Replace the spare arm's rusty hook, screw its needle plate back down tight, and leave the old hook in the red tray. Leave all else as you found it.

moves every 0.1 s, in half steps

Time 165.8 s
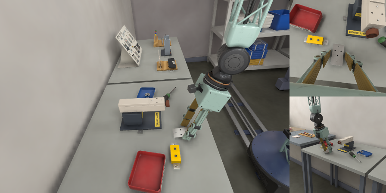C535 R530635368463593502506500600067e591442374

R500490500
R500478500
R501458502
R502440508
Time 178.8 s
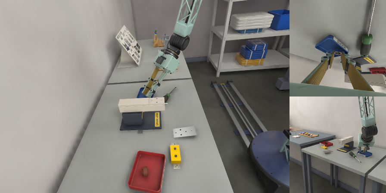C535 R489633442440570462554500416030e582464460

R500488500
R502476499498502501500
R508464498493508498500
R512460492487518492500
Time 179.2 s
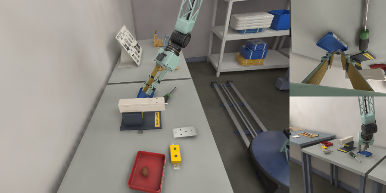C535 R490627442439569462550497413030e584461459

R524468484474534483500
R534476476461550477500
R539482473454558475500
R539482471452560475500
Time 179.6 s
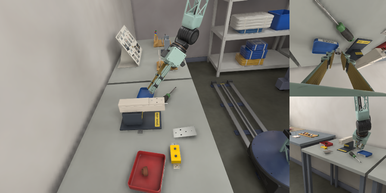C535 R498622437436569466511465407030e587452455

R539484471452560475500
R536486469454560475500
R534484468455558477500
R533484466455558477500
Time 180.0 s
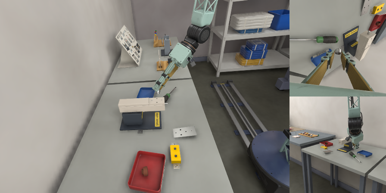C535 R506619430434569472464438430030e589446448

R531484467455558479500
R531484467456558481500
R531484465457558482500
R528484464459558484500
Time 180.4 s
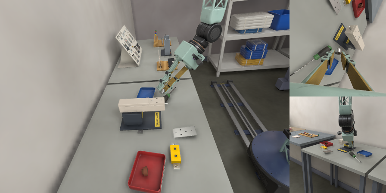C535 R512615423432570478434429477030e590440439

R528484462459558484500
R526486462460558486500
R524484463458556488500
R525482460459556490500
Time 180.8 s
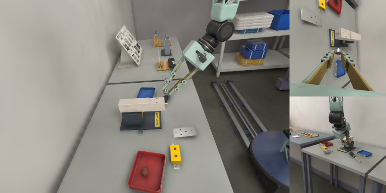C535 R518611415431571485428437529030e592435427

R523484459459556490500
R520484458462556491500
R518484457462556493500
R518484457461554496500
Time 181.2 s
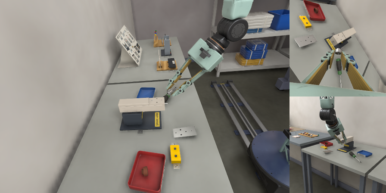C535 R523608406431572493447456573030e595430414

R515484455461554498500
R515484455462554500500
R514482453463554502500
R511484455461552502500
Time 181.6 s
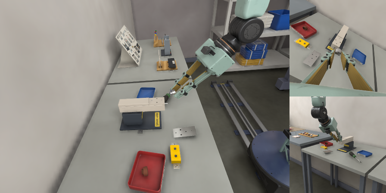C535 R526604397430571500482482597030e598427399

R507488456463548503500
R503496463472540503500
R493506479484524503500
R487512494494508502500
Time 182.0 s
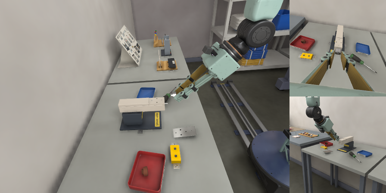C535 R526604390429570505506499600030e600427388

R487510500
R496502499498498501500
hold
hold
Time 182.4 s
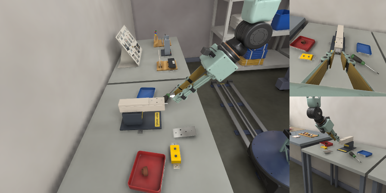C535 R525605390429570504506500600030e598428389

R498508501
R498518501
R496528501
R499532503499500498500
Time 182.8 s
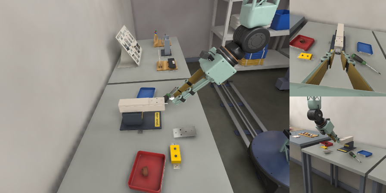C535 R524608390429570504506500600030e596432389

R499534503
R496532501
R494520500
R490510501
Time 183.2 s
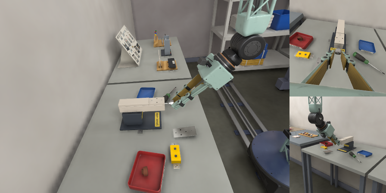C535 R523615391430571504506500600030e592437389

R488500502
R488500502
R485498500
R485500500
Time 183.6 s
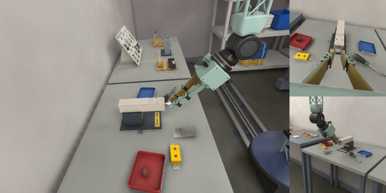C535 R520615391430571504506500600030e591438389

R484500501
R485500500
R492500501
hold
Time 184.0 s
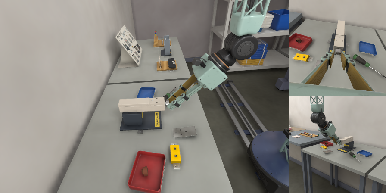C535 R518615391430571504506500600029e591438390

hold
R496498499
R498498501500500500518
hold
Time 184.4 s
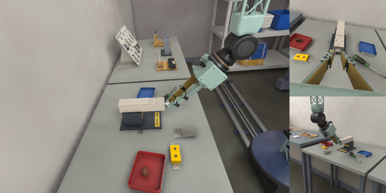C535 R518615391430571504506500600034e591437390

hold
hold
R504500499
R516500499
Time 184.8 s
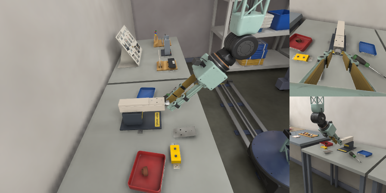C535 R519615391430571504506500600048e591437390

R532502496502500499500
R555504487507502489500
R569506478512502479524
R560506464513502469500
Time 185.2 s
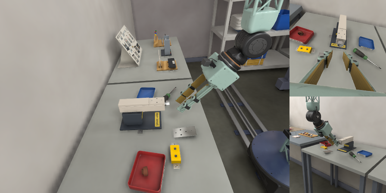C535 R531616388437577508506494600048e595434385

R539512452509502463500
R518514438500504462500
R497516425491504465500
R479520423484502471500
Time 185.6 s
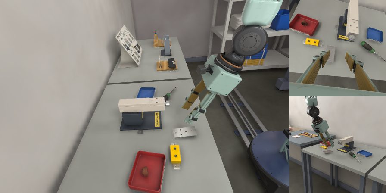C535 R533619374457590509507493600071e600429376

R477534442483500480500
R483544466486498490500
R489542487
R494528494
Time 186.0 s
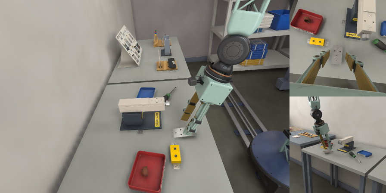C535 R531628368464593503506499600071e596436375

R497512499498500501500
hold
hold
hold
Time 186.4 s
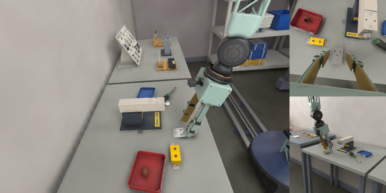C535 R530629368464593503507500600071e595437375

R497512499
R497524499500498500500
R497526499
R498522501
